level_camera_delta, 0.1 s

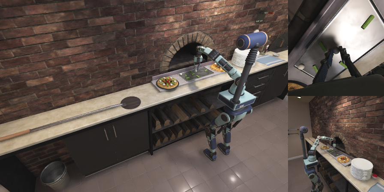R 617 977 1821, 1 100 0, 99 -1 -12, 26. Base. Camera 1030, -3 60 80, 100 5 0

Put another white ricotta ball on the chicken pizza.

R534470506500500500499 B500500500
